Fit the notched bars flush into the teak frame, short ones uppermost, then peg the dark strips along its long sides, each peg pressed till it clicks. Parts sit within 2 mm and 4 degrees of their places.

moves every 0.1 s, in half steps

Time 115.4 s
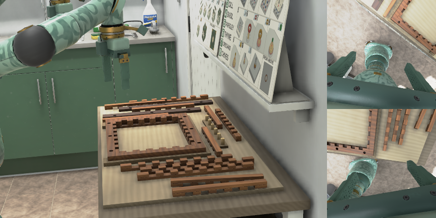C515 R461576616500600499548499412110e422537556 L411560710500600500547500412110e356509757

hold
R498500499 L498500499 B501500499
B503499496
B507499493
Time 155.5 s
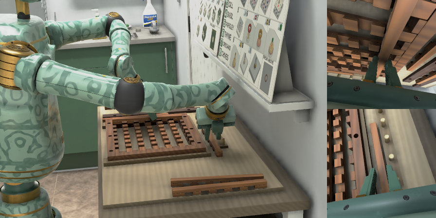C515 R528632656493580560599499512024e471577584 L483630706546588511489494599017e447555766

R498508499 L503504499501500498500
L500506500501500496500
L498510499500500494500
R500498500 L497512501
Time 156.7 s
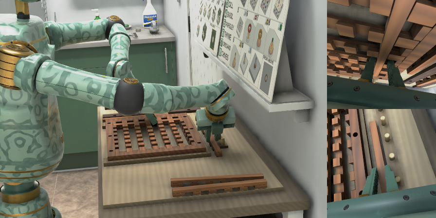C515 R527633656493580559599499512017e471577585 L483633706549586511489494599027e447558766

L499504497502500501500
R500494500 L501498498
R498484499 L500490500
R496468499500502500500 L496478505
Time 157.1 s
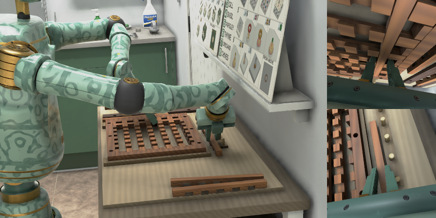C515 R528632656493580559599499512017e471577584 L483632706549586511488494599026e447557765

R492452499500504500500e501470477 L491466514
R483448501500516500500 L482466534498500499500
R466454501499532502500 L472476558496500501500
R449466500499546502500 L464488576496500501500e429492579
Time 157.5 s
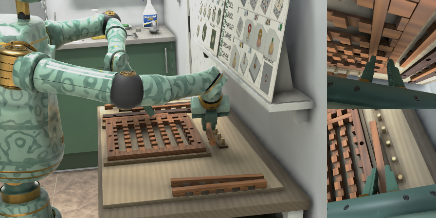C515 R524623656500581559600500500017e469570575 L479626712549587510489495599026e441553774

R439476498500552500500 L458496585496500501500
R437488500500554500500 L462504576496500499500
R436494502499554502500 L471512560496500499500
R436498502499554502500 L482518540
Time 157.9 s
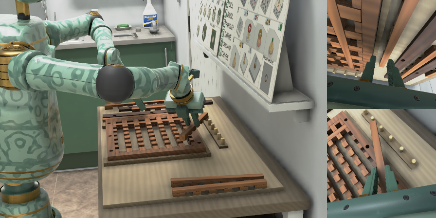C515 R511620655523581553592499461017e465562562 L472627728550587507489499599026e423555789

R436498502499554502500 L492520518
R437500500499556502500 L497514503
R441498501500556500500 L500506500
R441498501500556500500
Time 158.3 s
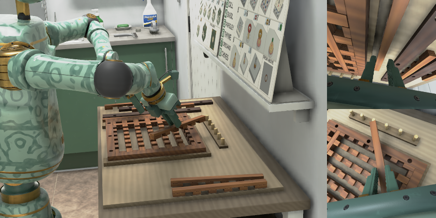C515 R498620655542582540570499429017e465560562 L471630730549587507489499599026e421557790

R441500501500558500500
R441500501499556502500
R439500500501556503500e531480578
R443504500499552502500e529480582
